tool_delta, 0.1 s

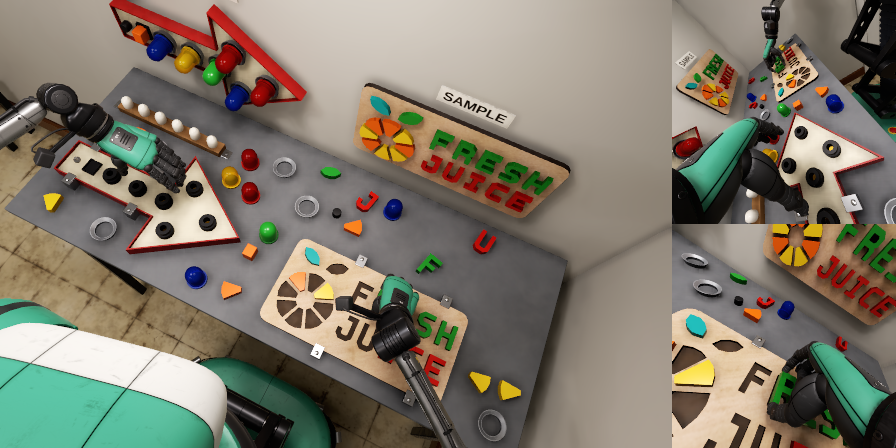R 154 922 237, -13 99 8, 43 -2 90, 32, tips 15 13 124, 15 77 125, 6 45 62, -10 43 56, -22 41 51. L -332 813 454, 1 100 1, -96 1 27, 96, tips 15 12 123, 21 -106 124, 4 -106 125, -13 -107 122, -28 -104 102. Base. Camera 960, 6 91 41, 100 -7 0

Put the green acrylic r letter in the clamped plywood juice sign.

R499501506500501500484t501521496i502481496m500500500r500500500l501499501 L500500500 B500500500
